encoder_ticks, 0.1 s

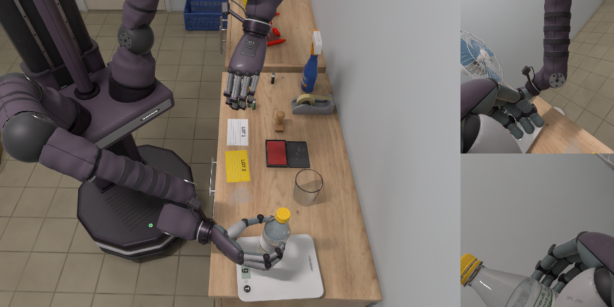R joints 0 63 18 91 -17 -51 65, 802 61 161, 46 89 1, 89 -46 0, 54, tips 15 7 140, 21 76 140, 4 77 141, -13 77 137, -28 73 120. L joints 20 6 27 97 11 62 -66, 522 220 321, 0 0 -100, -41 91 0, 70, tips 15 1 140, 21 -84 141, 4 -84 141, -13 -85 136, -27 -87 121. Torso joints 506. Camera 957 -222 884, -44 41 -80, 69 73 -1
2052,2760,2249,3079,1851,1468,2783,54,15,7,140,21,76,140,4,77,141,-13,77,137,-28,73,120,2276,2117,2350,3148,2173,2756,1292,70,15,1,140,21,-84,141,4,-84,141,-13,-85,136,-27,-87,121,506

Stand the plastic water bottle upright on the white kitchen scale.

2041,2811,2250,2975,1855,1513,2784,39,16,36,135,20,59,136,4,67,138,-12,71,135,-28,72,120,2281,2097,2339,3162,2173,2735,1322,70,15,1,140,21,-85,141,4,-84,141,-13,-85,136,-27,-88,121,506
